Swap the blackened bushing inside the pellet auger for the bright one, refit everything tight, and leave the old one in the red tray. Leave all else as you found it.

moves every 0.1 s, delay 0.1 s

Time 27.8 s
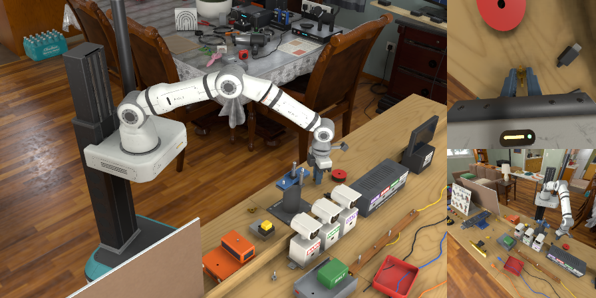C535 R587779590500600500522500402016e506679607

R500505500
hold
hold
R499501500500500500540
R499501500500500500540
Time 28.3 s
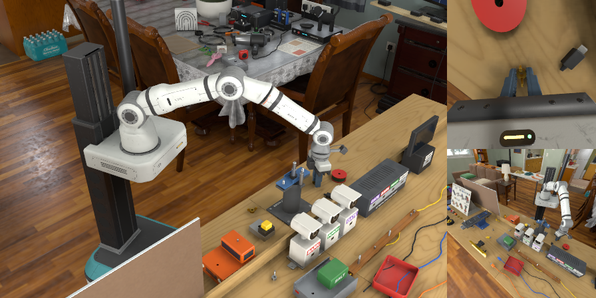C535 R587780590500600500522500402016e506679607

R499501500500500500540
R500501500500500500539
hold
hold
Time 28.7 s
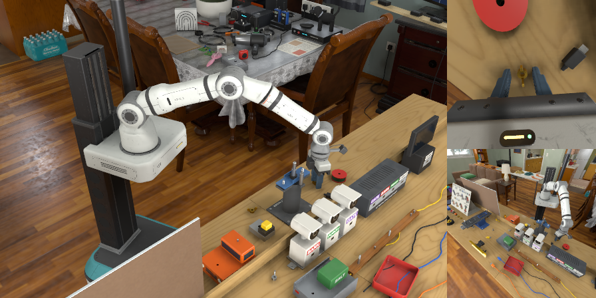C535 R587780590501600500522500402046e506679607

hold
hold
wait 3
R500500499
R500498499
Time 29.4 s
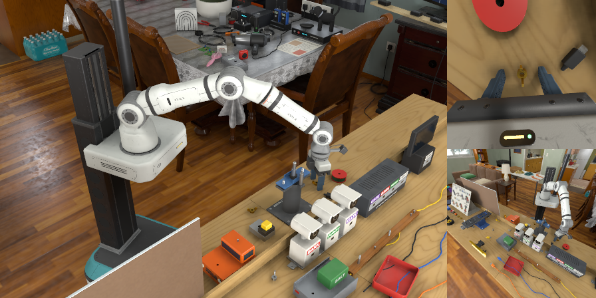C535 R587780590501600500522500402058e506679607

R500489499
R499476499500499500500
R494462495500495500500
R489454488500490500500
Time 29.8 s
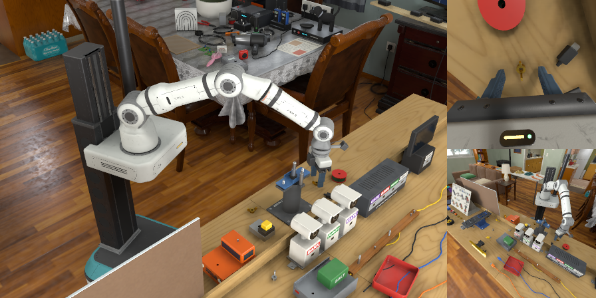C535 R586771589500600500525500403058e503674607

R485451481500488500500
R482453477500487500500
R480455475500487501500
R478456474500488501500
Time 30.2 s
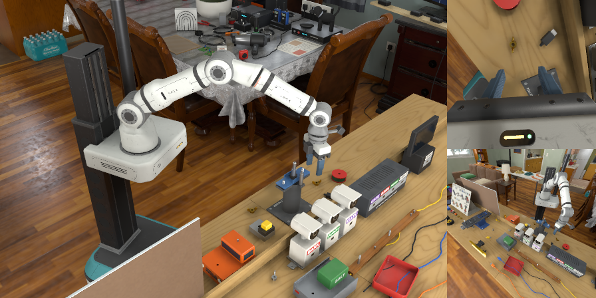C535 R579751580500600500542500409058e495660603

R477457473500488500500
R476458472500487500500
R476460470500487500500
R476466470500488501500
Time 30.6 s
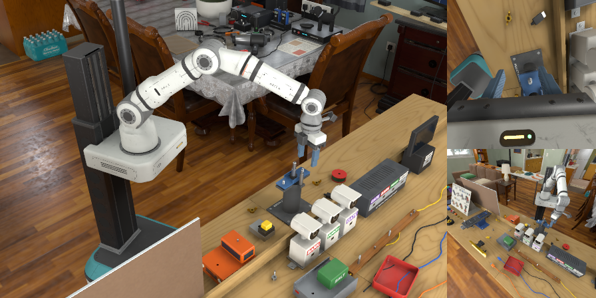C535 R569733568501600500558499419058e485650599

R478485473500490501500
R482506478500492500500
R490527488500495500500
R496537496
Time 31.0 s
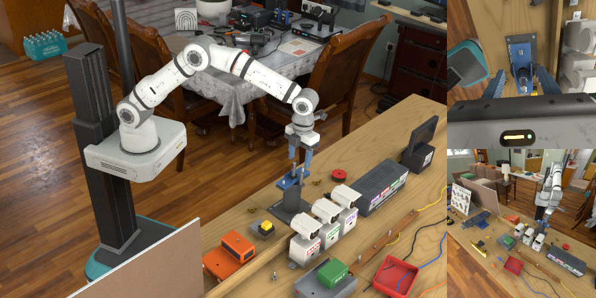C535 R562734559500600500567500426058e481647595

R500533500
R500521500
R500508500
hold
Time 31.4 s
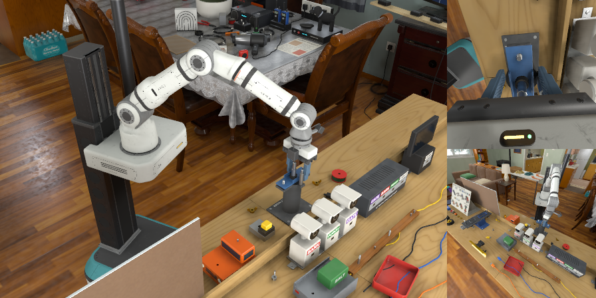C535 R562744559500600500568500426058e483650594

hold
R500500500
R499500500500500500460
R500500500500500500460
R500500500500500500460
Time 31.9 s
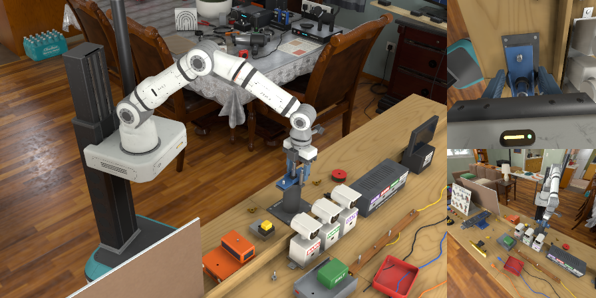C535 R562744559500600500568500426052e483650594

R500500500500500500460
R500500501500500500490
R500500501500500500490
R500498500500500500490
R500489500
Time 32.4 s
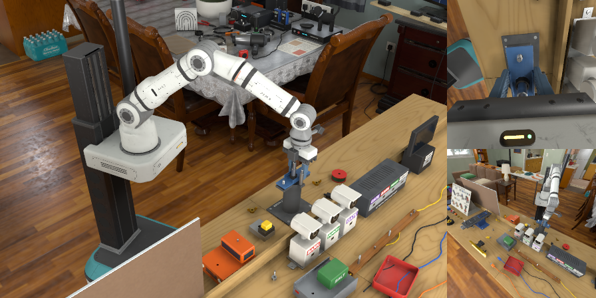C535 R562744559500600500568500426042e484650594

R500477500
R499464500
R499456500
R500454500
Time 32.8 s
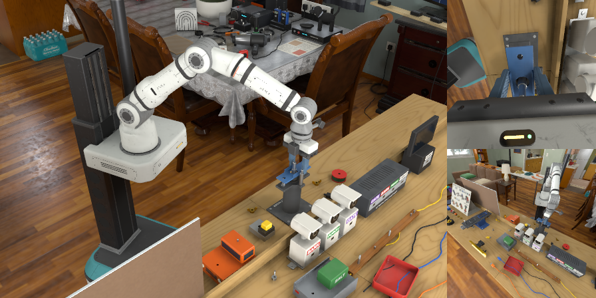C535 R562733559500600500568500426042e480646596

R500458503
R502476519
R503495536
R504515544
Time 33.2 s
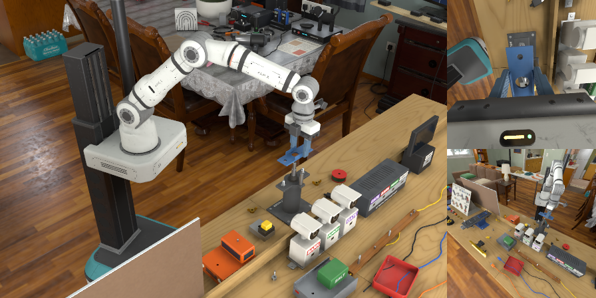C535 R562720564500600500568500426042e478642600

R504528542
R503537538
R503541535
R503544531
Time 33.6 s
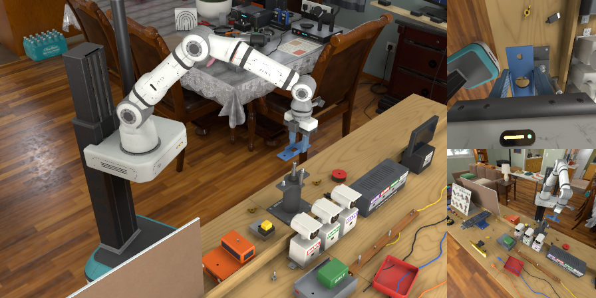C535 R564733581500600500568500426042e481643607

R502546526
R501548522
R501549518
R501551513
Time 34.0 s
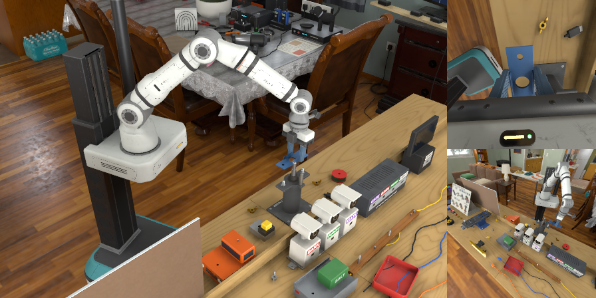C535 R565753592500600500568500426042e487649610

R501551509
R500547506
R500539503
R500526500
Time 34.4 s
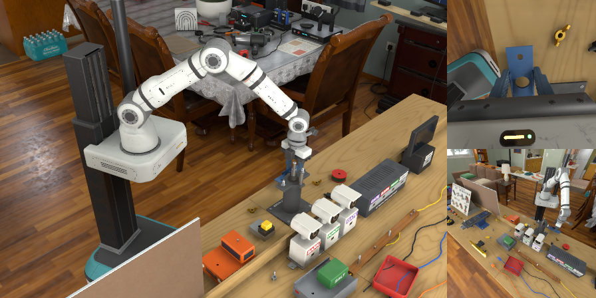C535 R565774595500600500568500426042e495658610

R500515500
R499505500
R499501500
hold
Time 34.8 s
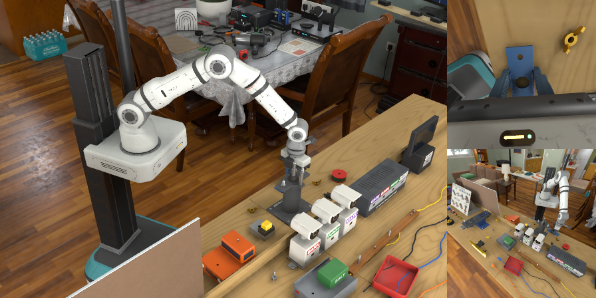C535 R565780595500600500568500426042e496660609

hold
R500501500500500500510
hold
hold
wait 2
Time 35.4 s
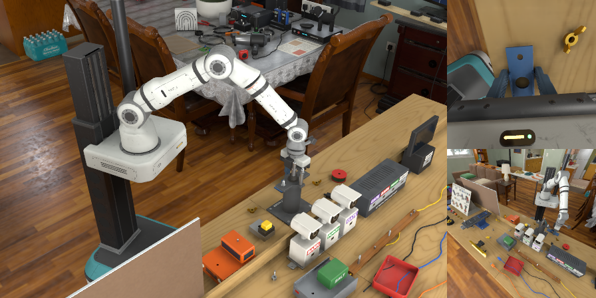C535 R565780595500600500568500426052e496660609

hold
R499494500
R499483500
R500467499500502500500
R500453499500506500500
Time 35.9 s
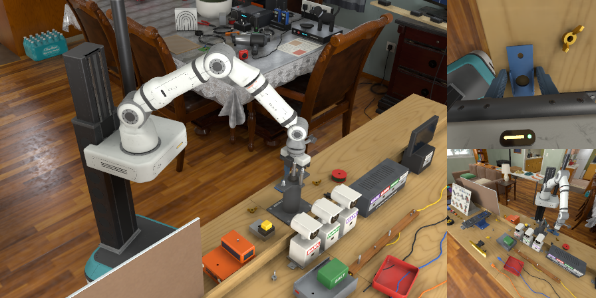C535 R565775595500600500567500426052e494657610

R499446495500511500500
R498445490500514500500
R497447484500516500500
R496450479500517501500
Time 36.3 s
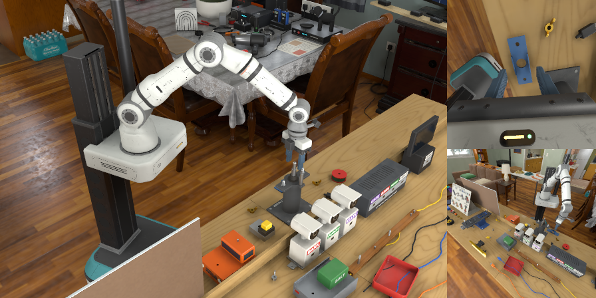C535 R565753592501600500554500416052e485646610

R495452473500518501500
R494455468500517500500
R494458464500517500500
R493462461500517500500
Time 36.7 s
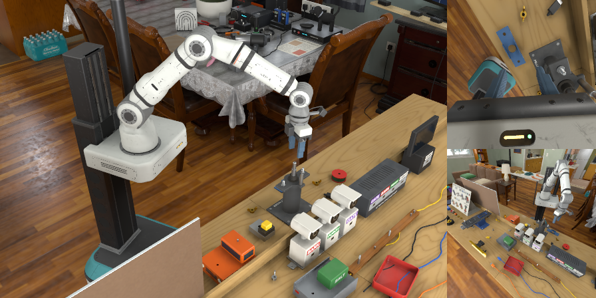C535 R562733580501600500531500405052e479641605

R492469456500517501500
R491478452500517501500
R492498457500516500500
R495525470499514500500
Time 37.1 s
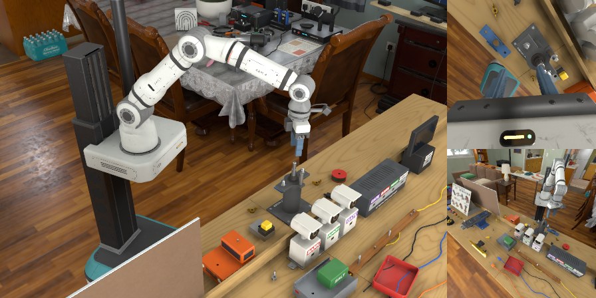C535 R559722564500600500510500400052e477641599

R498543484499509500500
R499548494
R499540499500501500500
R499527501
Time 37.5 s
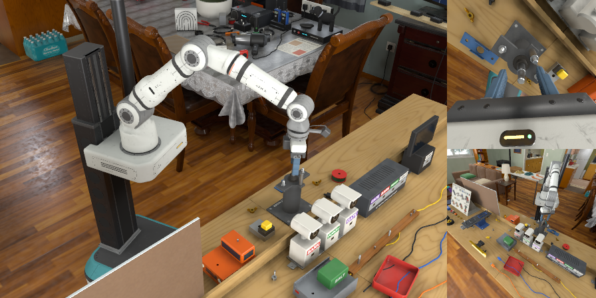C535 R558739555500600500496500400052e481648593

R500514501
hold
R500500500
hold
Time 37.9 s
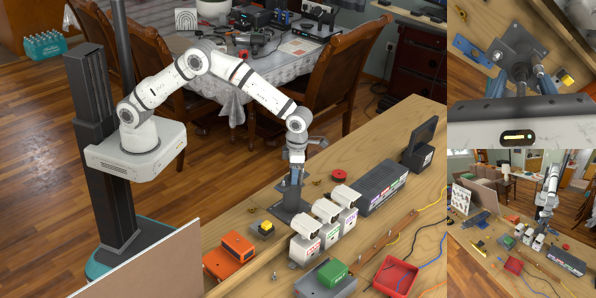C535 R558744555500600500495500400052e482649593

hold
R500500500500500500460
R500499500500500500460
R500499500500500500460
hold
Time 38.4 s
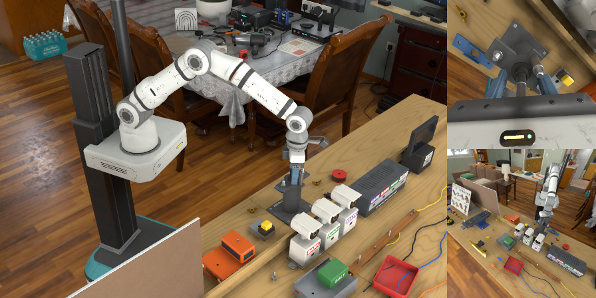C535 R558744555500600500495500400042e482649593

R499500500500500500460
R500500500500500500467
R500500500
hold
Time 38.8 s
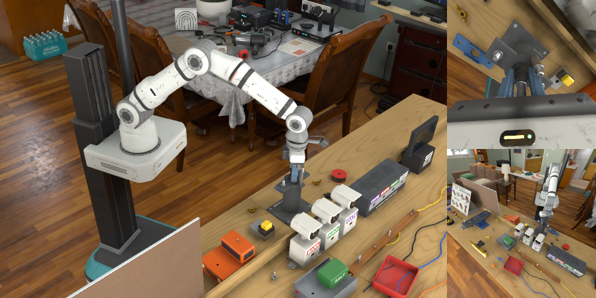C535 R558744555500600500495500400024e482649593

R500498500
R500494500
R500490500
R500485500
R500480500
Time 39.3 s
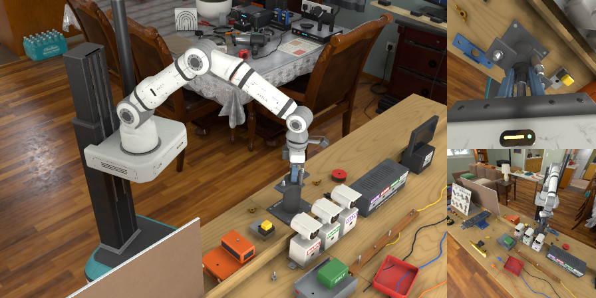C535 R558744555499600500495500400024e481649593

R500477500
R499473500
R499478500
hold
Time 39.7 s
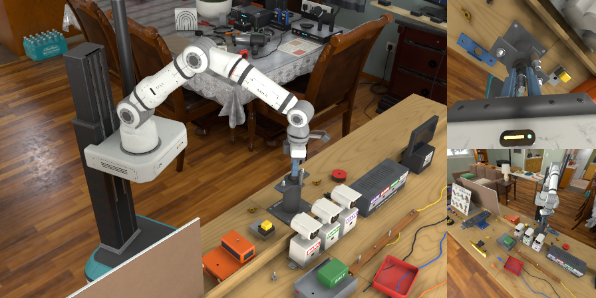C535 R558739555499600500495500400016e480647594

hold
R499493500500500499524
hold
hold
hold
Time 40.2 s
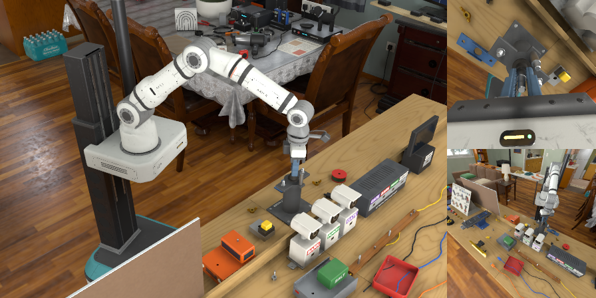C535 R559738555500600500495500400020e480647594

hold
hold
hold
hold
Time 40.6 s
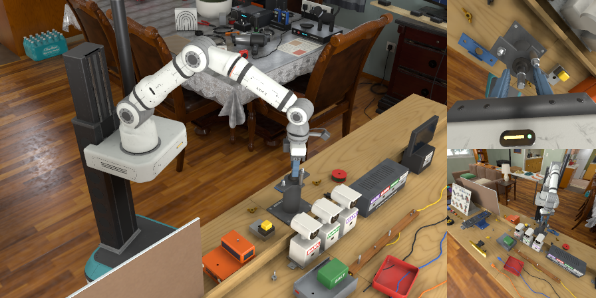C535 R558737555500600500495500400040e480647594

R499500500
hold
hold
hold
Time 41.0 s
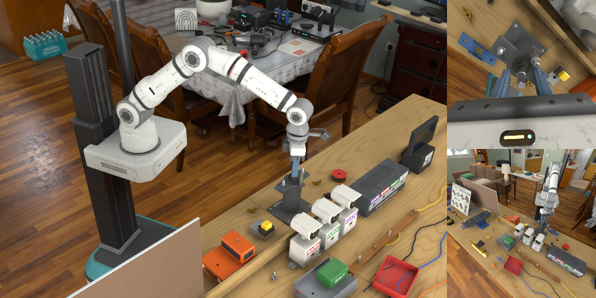C535 R558737555500600500495500400040e480646594

R500506500500507500500
R500513500500515500500
R500516500500518500500
R500514500500517500500
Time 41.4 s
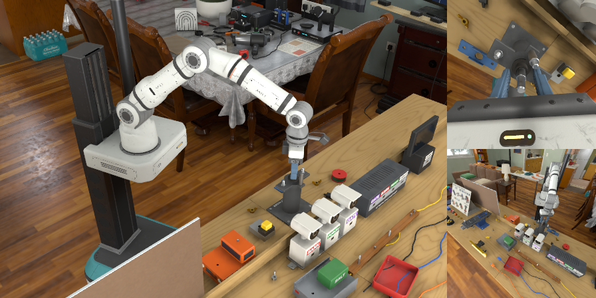C535 R558741555500600500479500402040e481648593

R500508500500510500500
R500503500
hold
R499499501500500500500
hold
